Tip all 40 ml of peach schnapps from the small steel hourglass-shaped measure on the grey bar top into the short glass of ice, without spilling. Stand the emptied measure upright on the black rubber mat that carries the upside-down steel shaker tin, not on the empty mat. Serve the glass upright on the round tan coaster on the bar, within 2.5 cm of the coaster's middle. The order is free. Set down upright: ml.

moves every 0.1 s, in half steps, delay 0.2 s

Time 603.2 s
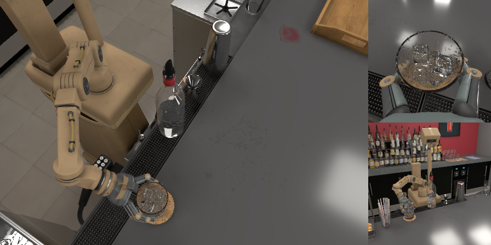C564 R482678283580557480478496402073t500457622i510543623m490544623e430643347

hold
hold
R500500500t500514499i500489500m500489500
R498500501t500501500i500499500m500499500
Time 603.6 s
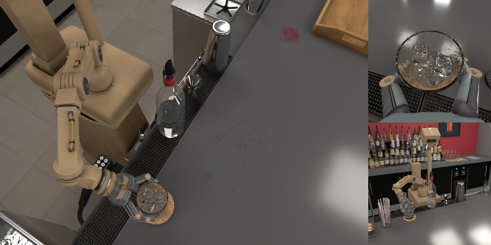C564 R482678283580557480478496402073t500457622i510543623m490544623e430643347

Rt500499500i500501500m500501500
R498500501t500499500i500502500m500501500
R497500502t500498500i500502500m500502500
R496498500t500497500i500502500m500502500
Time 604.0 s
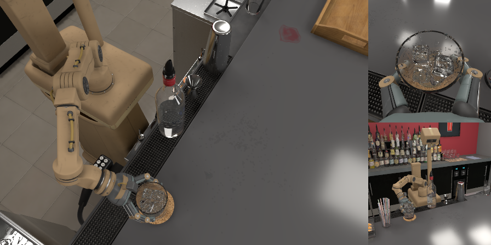C564 R482678284580557480478496402077t500455622i510546623m490546623e430642348

R492494503t500491500i500507500m500508500
R486490504t500490500i500510500m500509500
R477480505i500507500m500506500
R470472505t500497500i500503500
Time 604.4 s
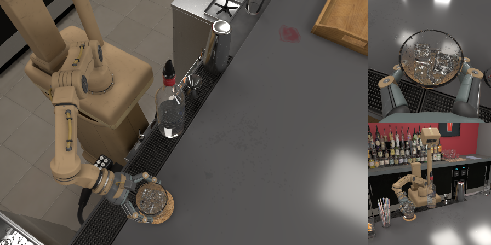C564 R479676284580557480478496402093t500446622i510554623m490554623e429641348

R462462508
R460454509
R463452509
R469454508
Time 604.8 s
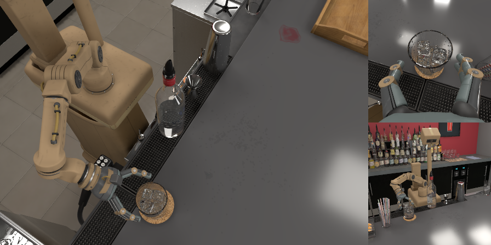C564 R472668286580557480478496402096t500445622i510555623m490555623e425637350

R479460504
R485466503
R491476501
R496484500
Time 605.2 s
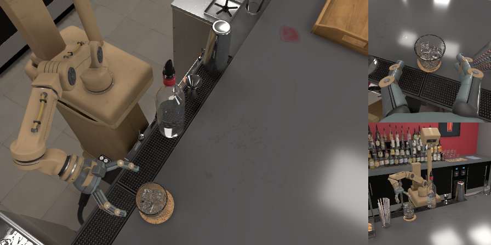C564 R466659287579557480478496402096t500444622i510555623m490555623e422636351

R497492499
hold
R502500499
hold
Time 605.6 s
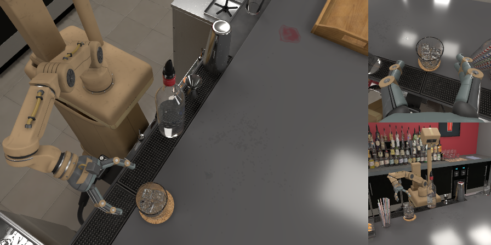C564 R465657287579557480479496402096t500444622i510555623m490555623e422637350

hold
hold
hold
R502500496
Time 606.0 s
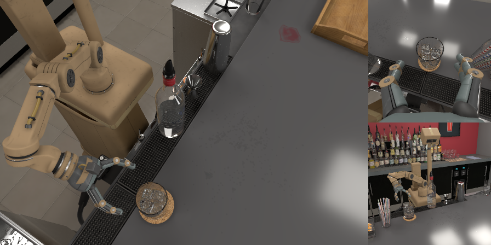C564 R466657287580557480479496402096t500444622i510555623m490555623e422637351

hold
hold
hold
hold
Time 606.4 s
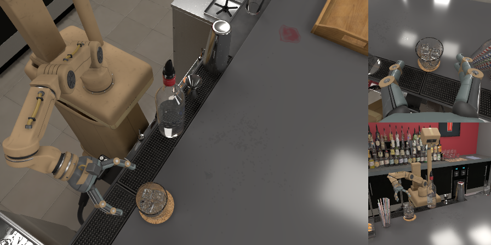C564 R466657287580557480479496402096t500444622i510555623m490555623e422638350

hold
hold
hold
hold
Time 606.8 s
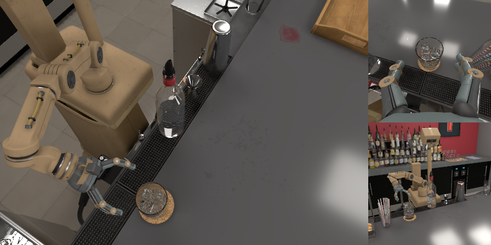C564 R466657287580557480479496402096t500444622i510555623m490555623e422638350

hold
hold
hold
hold
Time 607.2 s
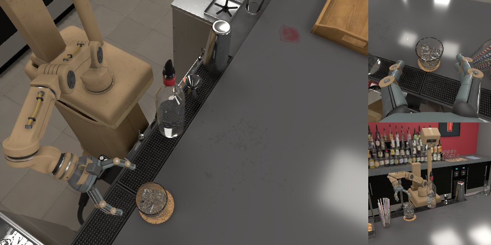C564 R466657287580557480479496402096t500444622i510555623m490555623e422638350

hold
hold
hold
hold
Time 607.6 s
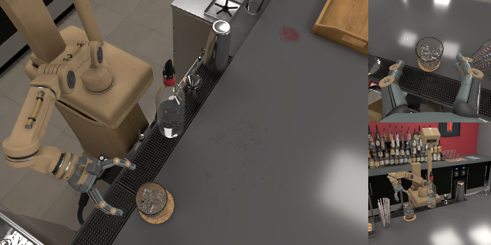C564 R466657287580557480479496402096t500444622i510555623m490555623e422638350

done
